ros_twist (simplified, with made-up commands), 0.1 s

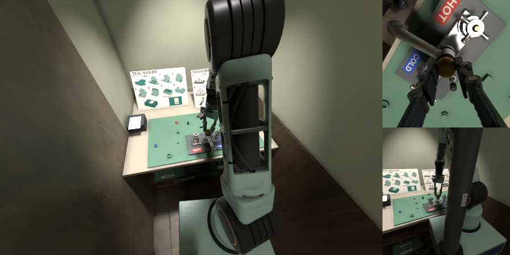R 471 -7 141, 0 -1 -100, 53 85 0, 30. Base. Camera -2 129 713, 66 -5 -75, -8 -100 0

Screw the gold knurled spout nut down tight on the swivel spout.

twist: {linear: {x: 0.000, y: 0.000, z: 0.000}, angular: {x: 0.01, y: 0.01, z: -1.82}}
gripper: {position: 0.020}
cmd_vel: {linear: {x: 0.000, y: 0.000}, angular: {z: 0.00}}
